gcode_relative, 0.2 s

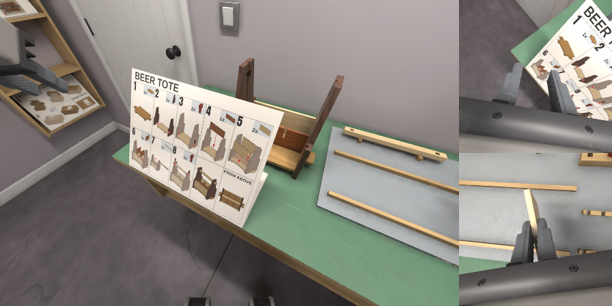R 281 -568 200, 46 -10 -88, -20 -98 1, 7. L 391 312 317, 61 11 -79, 18 -98 0, 36. Base. Head 0 49. Camera 118 0 457, 66 0 -75, 0 -100 0

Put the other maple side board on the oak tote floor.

T1 G91 G1 X4.3 Y47.4 Z14.3 A-0.1 B-0.1 C5.9 S0.5
